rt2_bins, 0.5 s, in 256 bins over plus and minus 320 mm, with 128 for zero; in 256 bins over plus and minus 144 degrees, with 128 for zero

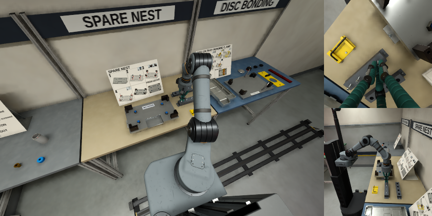R 603 -206 60, 0 0 -100, -8 100 0, 9. Base. Head -17 52. Camera 12 147 785, 59 -18 -78, -29 -96 0

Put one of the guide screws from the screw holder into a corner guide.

0 128 128 139 128 128 128 255 128 128 128 128 128
